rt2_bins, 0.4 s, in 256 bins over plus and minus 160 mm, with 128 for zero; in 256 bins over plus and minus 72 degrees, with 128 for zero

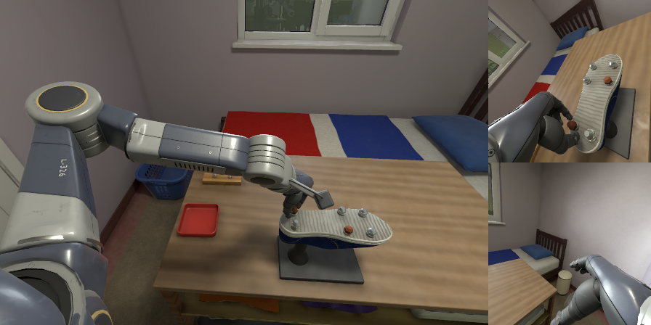R 302 -502 373, 61 8 -79, 60 -70 39, 96, tips 15 -12 123, 21 106 124, 4 106 125, -13 107 122, -28 104 102. L 494 52 194, 0 1 -100, -92 38 0, 12, tips 15 -27 124, 15 -67 125, 7 -42 71, -10 -40 65, -21 -39 59. Base. Head 22 39. Camera 112 31 636, 72 29 -63, 37 -93 0

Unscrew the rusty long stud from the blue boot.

0 128 128 128 128 128 128 0 128 128 128 128 128 128 128 128 128 128 128 128 128 128 128 128 128 128 128 128 72 222 128 128 128 128 128 128 127 127 129 128 128 129 128 128 129 128 128 128 128 128
